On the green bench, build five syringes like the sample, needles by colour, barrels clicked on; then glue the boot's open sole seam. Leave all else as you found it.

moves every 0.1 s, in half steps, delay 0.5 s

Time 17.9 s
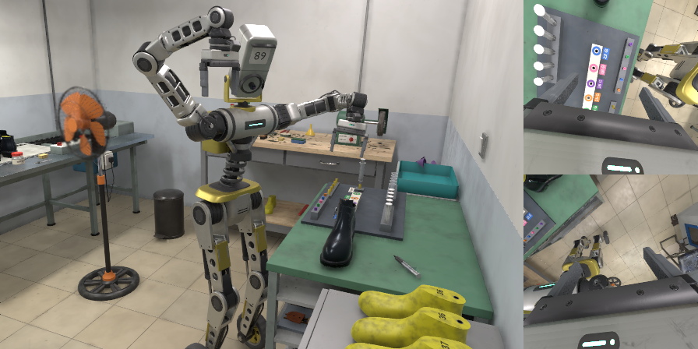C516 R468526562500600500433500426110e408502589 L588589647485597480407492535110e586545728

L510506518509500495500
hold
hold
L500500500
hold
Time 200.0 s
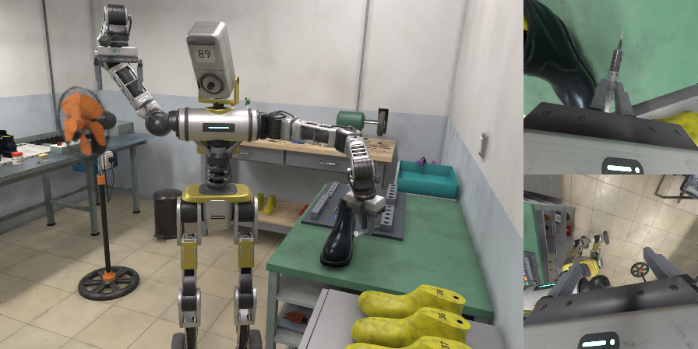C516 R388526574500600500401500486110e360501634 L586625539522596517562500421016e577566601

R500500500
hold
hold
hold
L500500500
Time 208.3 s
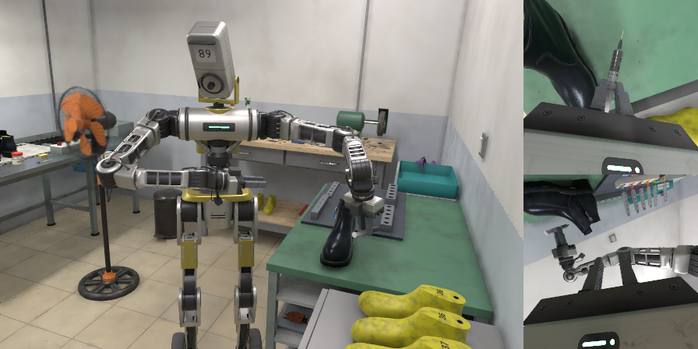C516 R505600572596509528473490596013e380592566 L584625537522596516561500420016e575566600

R517564504
R510538502
R504516502
R501504501500500500500
hold
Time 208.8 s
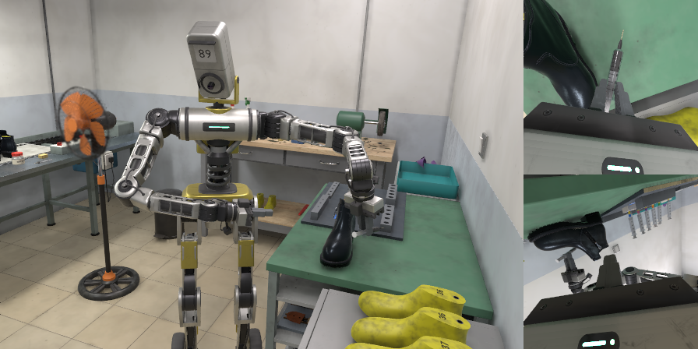C516 R513628574596510528473490596000e390611576 L584625537522596516561500420016e575566600

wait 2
L490498507500506500500
L477498513503512500500
L458498519504522502500
L438498524505530503500
L428500527505534503500
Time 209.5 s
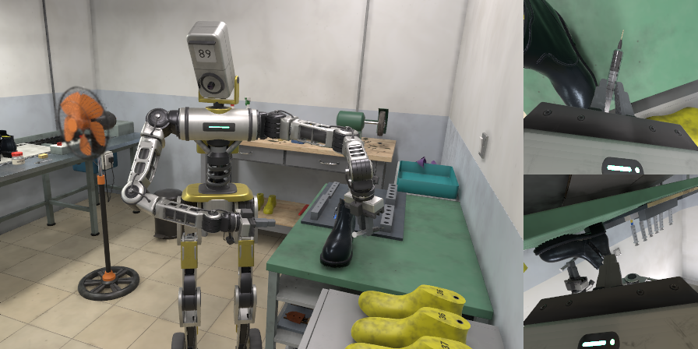C516 R515635575596510528473490596000e394617580 L584625537522596516561500420016e575566600

L426500529508536503500
L426502526508536503500
L426502526508536503500
L425502527507536505500
L425500527505536503500
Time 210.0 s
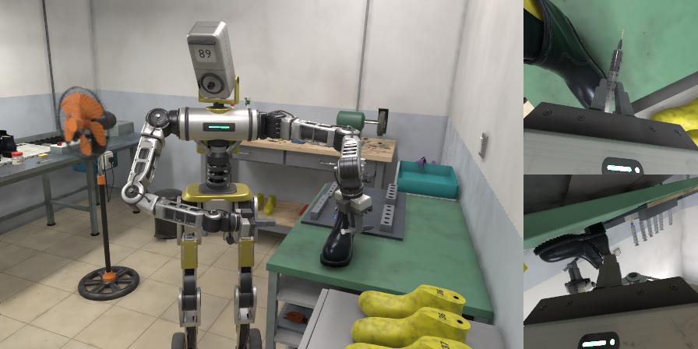C516 R515635575596510528473490596000e394616580 L575624541524596515547502412016e577566603

L425502527507536502500
L428506530508536503500
L436516539508536503500
R501500501 L448528547505536503500
R508504509 L470540551505536503500
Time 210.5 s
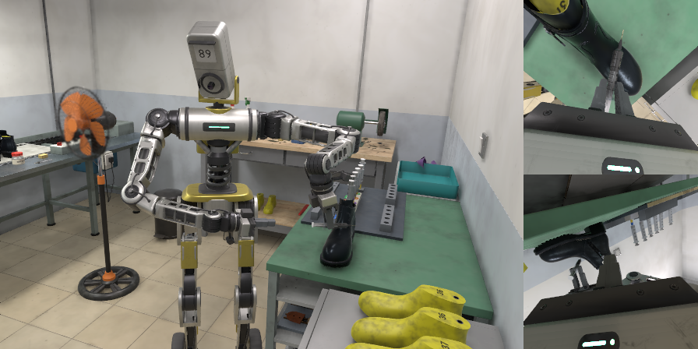C516 R515635575596510528473490596000e394616580 L555625548526596513515509402016e577566603

R519508521e513502499 L493550555508536503500e516510526
R531512531 L511554552508536503500
R538514536 L522550545505534503500
R534512526 L519538534504526502500
R526508509 L513524523504516502500
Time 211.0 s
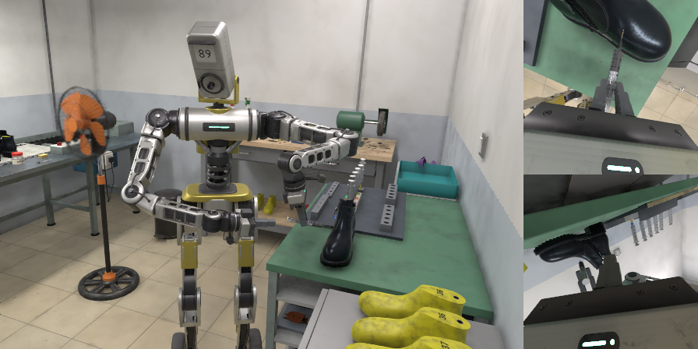C516 R515635575596510528473490596000e394616580 L537628558528596509481515403016e575568601

L507512510
R504500499 L503504503500502500500
hold
hold
hold
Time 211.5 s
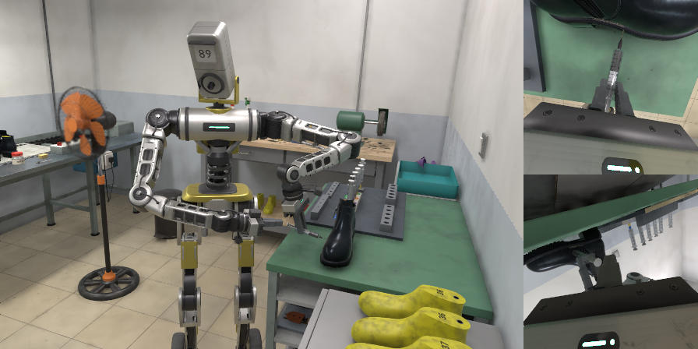C516 R523638582596510528473490596000e401618582 L539641570528596506452519415016e580571609

R507502496
R515504492
R517504492
R513502494500498500500
R507502496
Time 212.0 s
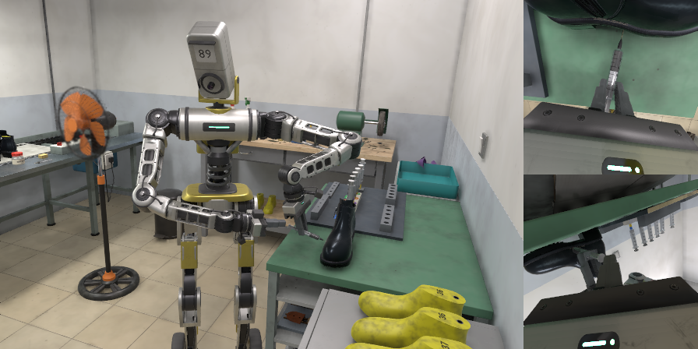C516 R524638582596510528473490596000e402619582 L540642572528596506449520416016e581572610

hold
hold
hold
hold
R502500493 L497500494
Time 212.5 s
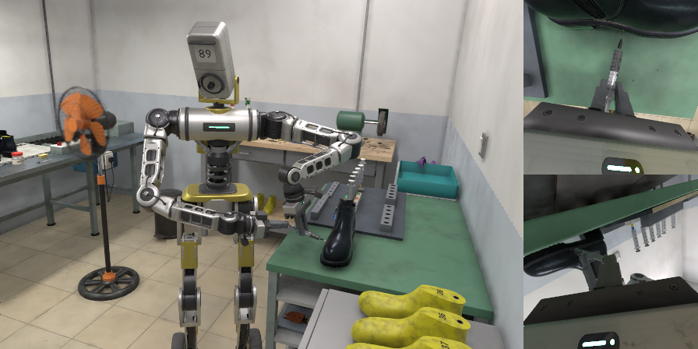C516 R527639580595510529472490596000e406619582 L540642571528596506449520416016e581572610

R501500489 L499502490
R503502492 L503502492
R506502495 L504500496
L506500497
R503500497
R507502499 L500500503
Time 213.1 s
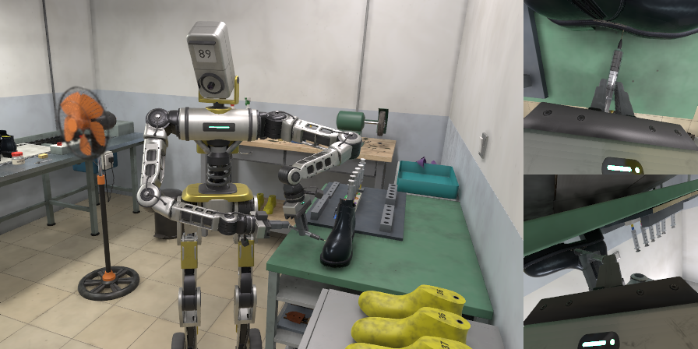C516 R527639580595510529472490596000e406619582 L541642571528596506449520416016e581572610

R513506499 L495500507
R514504501 L497498508
R513502502 L497496511
R514500504 L498496513
R514500504 L498496513
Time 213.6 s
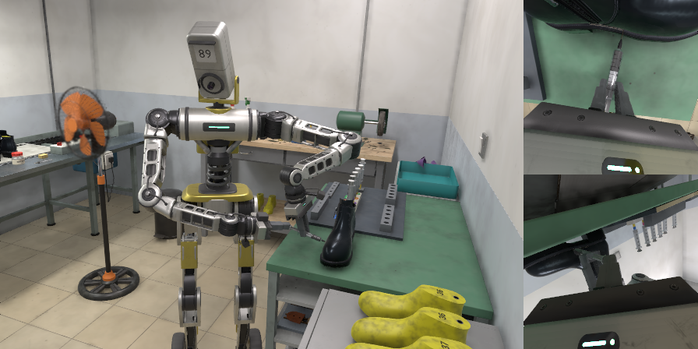C516 R528639579595510528473490596000e408619582 L541643570528596506449520416016e581572610

R513500502 L498496513
R513500502 L497496511
R513500502 L497496511
R511500503 L497496511
R511500503 L498496513
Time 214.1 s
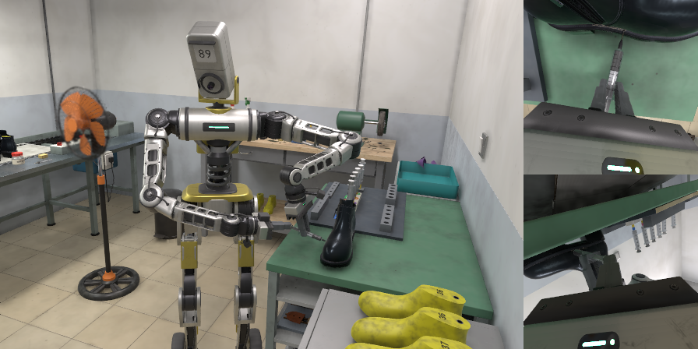C516 R529639580595510529472490595000e409619582 L542643571529596505449520416016e581572611

R511500503 L497496511
R511500503 L497496511
R511500503 L495496512
R511500503 L495496512
R511500503 L497496511
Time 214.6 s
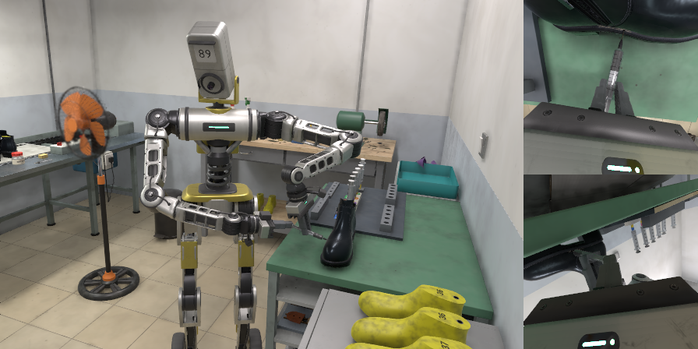C516 R531639582595510529472490595000e410619582 L543642573529596505449520416016e582571613

R510500502 L495496510
R510500502 L494496511
R511500503 L495496512
R511500503 L495496512
R510500502 L494496511
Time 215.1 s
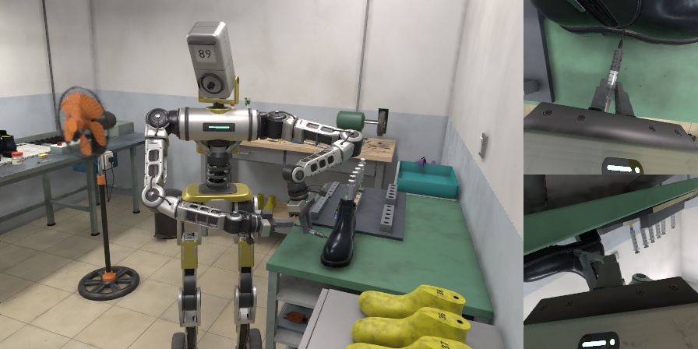C516 R532638584595510529472490595000e410619582 L544642575529596505449520416016e583571615

R510500502 L494496511
R510500502 L495496512
R510500505 L494496514
R510500505 L494496514
R511500503 L495496512
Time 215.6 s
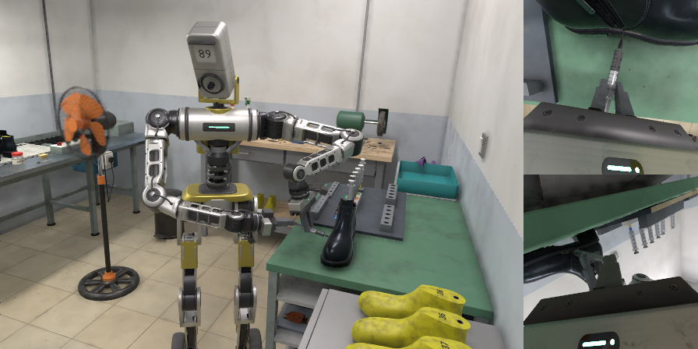C516 R533638585595510529472490595000e411619583 L545641576529596505449520416016e584570617

R510500502 L494498511
R510500502 L495496512
R511500503 L495496512
R508500503 L495496512
R504496504 L500496508
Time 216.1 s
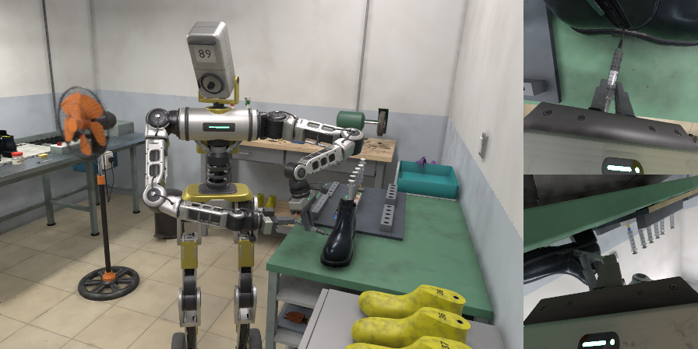C516 R533637587595510529472490595000e411619583 L546641578529596505449520416016e585570619

R500494506 L503496506
L503496503
hold
R499500501
L501500499
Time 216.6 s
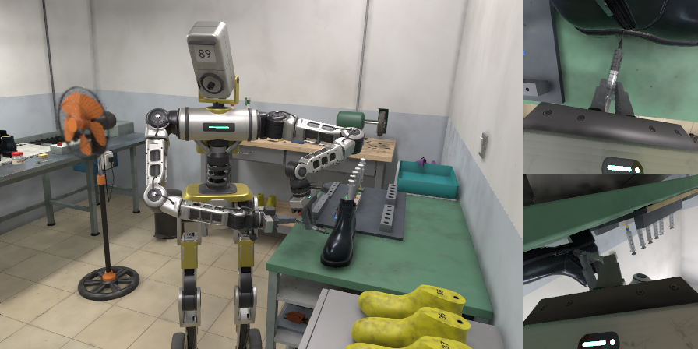C516 R534637589595510529472490595000e412619583 L547640580529596505449520416016e585569621

hold
hold
R506504495 L496502498
R509508489 L490502498
R508506488 L489504497
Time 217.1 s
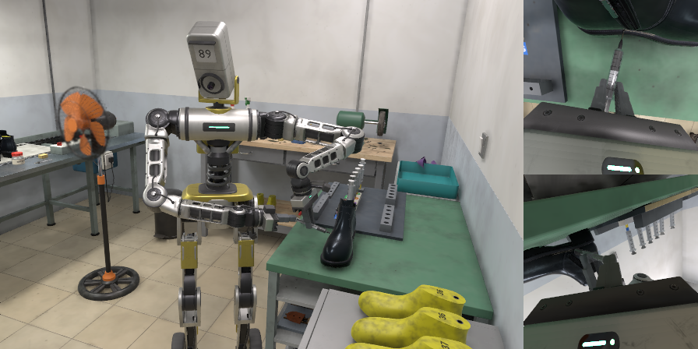C516 R534636590595510528473490596000e411619582 L547640581528596506449520416016e586569623

R506504486 L489502494
R506502486 L489502494
R506502486 L488502492
R506502486 L488502492
R505502488 L489500494
